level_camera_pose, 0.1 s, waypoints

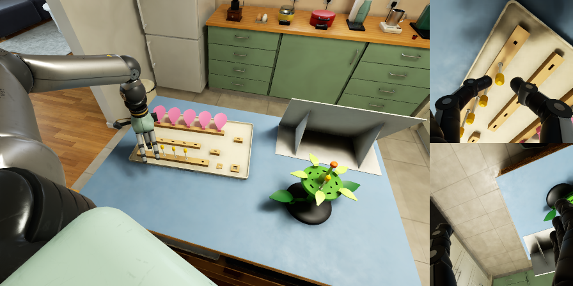R 540 235 54, 0 100 0, -83 0 55, 126, tips 0 -75 145, 23 74 147, 0 74 147, -23 74 147. L -261 619 566, -1 100 -1, -30 1 95, 23, tips 0 21 145, 23 -102 129, 0 -20 147, -23 -102 130. Base. Head 34 48. Camera 716, 0 74 67, 100 0 0
R635559264500600500417500555126t500500500i500500500m500500500r500500500 L435655392499600499470501595023t500500500i500500500m500500500r500500500 B500500500 E500500

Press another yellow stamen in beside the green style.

R635559263500600500417500555126 L435658392499600499470501595022i500501500r500499499
